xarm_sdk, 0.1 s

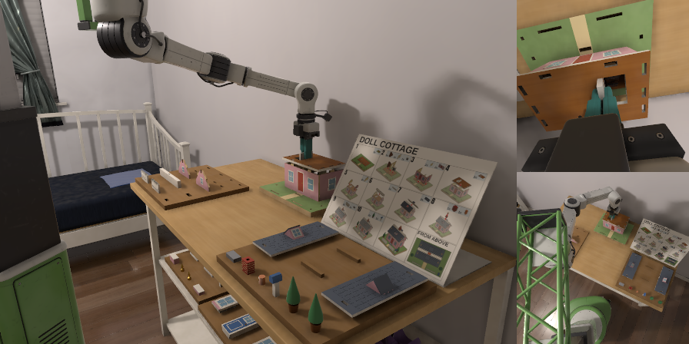R 812 -342 952, 0 0 -100, 54 84 0, 7. Base. Camera -511 -815 1314, 85 43 -29, 44 -90 -3
arm.set_servo_cartesian([812.1, -342.4, 951.8, 179.9, 0.2, 147.6])
arm.set_gripper_position(64)
base.move(0.0, 0.0, 0.0)

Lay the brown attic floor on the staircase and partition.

arm.set_servo_cartesian([812.1, -343.4, 951.4, 179.9, 0.2, 147.6])
arm.set_gripper_position(0)
